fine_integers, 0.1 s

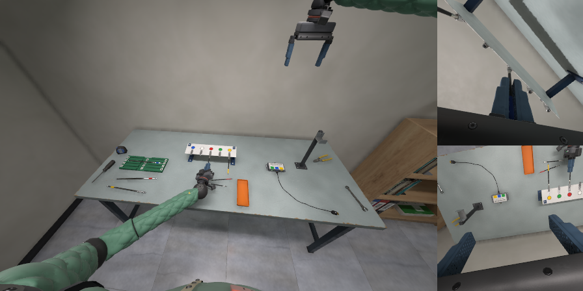R 799 -298 742, 0 0 -100, 0 100 0, 110. L 792 103 119, 99 -11 -7, 6 83 -56, 5. Camera 147 2 881, 74 3 -67, 4 -100 0
79935,-29764,74185,-15,-31400,-8,11000,79211,10343,11857,-3946,16214,-5386,541

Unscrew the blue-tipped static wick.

79971,-29759,74151,1,-31399,-12,11000,79208,10321,11882,-7236,15290,-8869,1641
